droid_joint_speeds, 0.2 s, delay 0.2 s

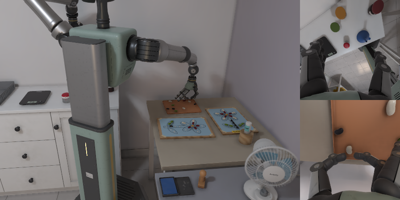R joints 76 18 -109 27 -68 16 -29, 660 -311 28, -3 3 -100, -69 72 4, 16, tips 0 -18 129, 23 103 129, 0 16 131, -23 102 129. L joints 14 135 -5 126 -70 41 -144, 341 444 427, 0 0 -100, 0 -100 0, 126, tips 0 76 145, 23 -74 147, 0 -74 147, -23 -74 147. Torso joints 775. Base. Camera -989 -733 839, 82 37 -44, 42 -91 1

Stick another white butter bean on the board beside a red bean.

[0.01, 0.10, 0.08, 0.18, -0.01, -0.11, 0.04, 0.87, 0.000, 0.000, 0.000, 0.000, 0.000, 0.000, 0.000, 0.000, 0.000, 0.000, 0.000, 0.000, 0.00, 0.00, 0.00, 0.00, 0.00, 0.00, 0.00, 0.00, 0.000, 0.000, 0.000, 0.000, 0.000, 0.000, 0.000, 0.000, 0.000, 0.000, 0.000, 0.000, 0.000, 0.000, 0.000, 0.00]
